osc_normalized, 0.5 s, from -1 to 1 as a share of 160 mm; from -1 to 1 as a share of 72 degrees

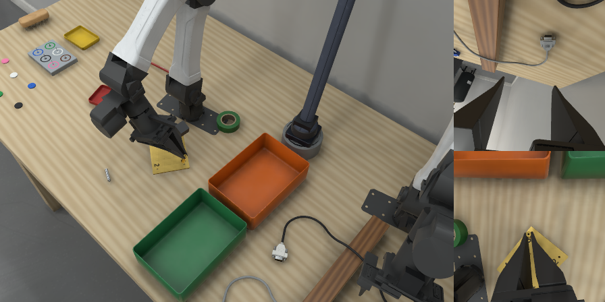R 215 -211 51, -9 41 -91, 100 7 -7, 7. L 324 305 126, 58 -2 -81, -2 100 -3, 75. Camera 660 209 856, -50 -33 -80, -54 84 -1

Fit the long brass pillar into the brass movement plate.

[-0.001, 0.003, -0.054, -0.008, 0.004, -0.003, 1.00, 0.000, 0.000, 0.000, 0.000, 0.000, 0.000, -1.00]
